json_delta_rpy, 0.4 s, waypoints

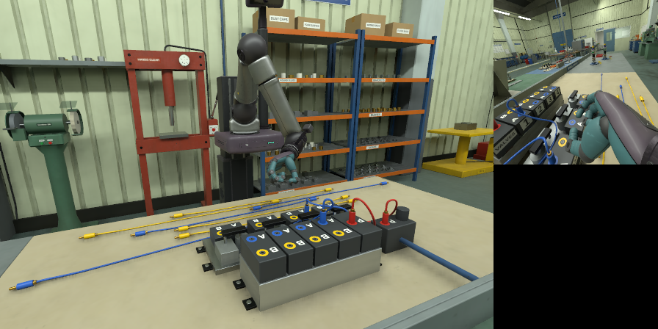R 546 -55 956, 75 -12 -65, 2 -98 21, 10, tips 18 29 106, 17 65 108, 6 43 74, -10 40 66, -21 39 59. Base. Camera 1193 -436 1212, -90 35 -25, 37 93 -3

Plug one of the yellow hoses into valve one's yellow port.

{"arm": {"position": {"x": -50.9, "y": -73.6, "z": -9.9}, "rotation": {"roll": -13.7, "pitch": 19.8, "yaw": 12.1}, "grip": 0.11, "thumb": {"thumb_x": 0.0, "thumb_y": 0.1, "thumb_z": 0.0}, "index": {"index_x": -0.1, "index_y": -0.5, "index_z": -0.1}, "middle": {"middle_x": -0.1, "middle_y": 0.0, "middle_z": 0.6}, "ring": {"ring_x": -0.1, "ring_y": 0.0, "ring_z": 0.0}, "little": {"little_x": 0.9, "little_y": -0.1, "little_z": -0.5}}, "base": {"forward": 0.1, "left": 0.0, "turn_left": 0.0}}
